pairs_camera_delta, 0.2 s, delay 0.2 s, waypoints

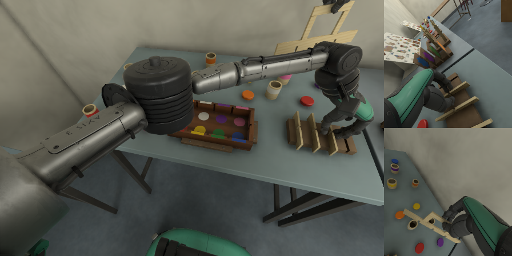R 317 -276 384, 4 59 81, -22 -78 58, 1, tips 16 38 124, 24 53 126, 6 54 125, -10 42 56, -22 41 51. L 373 10 457, 4 58 81, -97 -17 17, 17, tips 15 -31 124, 24 -63 125, 7 -62 125, -10 -40 66, -22 -39 60. Base. Camera 429, -5 -58 -81

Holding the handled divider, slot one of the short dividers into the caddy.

R: position x=+0 y=+0 z=-1 rotation rx=-0.1 ry=-0.2 rz=-0.8 grip=-1 thumb thumb_x=+2 thumb_y=+11 thumb_z=-4 index index_x=-2 index_y=-6 index_z=-2 middle middle_x=+0 middle_y=-5 middle_z=-2 ring ring_x=+0 ring_y=+0 ring_z=+0 little little_x=+1 little_y=-1 little_z=+0 | L: position x=+0 y=+0 z=+0 rotation rx=+0.0 ry=+0.5 rz=+0.6 grip=-14 thumb thumb_x=+0 thumb_y=-8 thumb_z=+0 index index_x=+0 index_y=+7 index_z=+0 middle middle_x=+0 middle_y=+9 middle_z=+0 ring ring_x=+0 ring_y=+0 ring_z=+0 little little_x=+1 little_y=+0 little_z=+0 | base forward=+0 left=+0 turn_left=+0.0
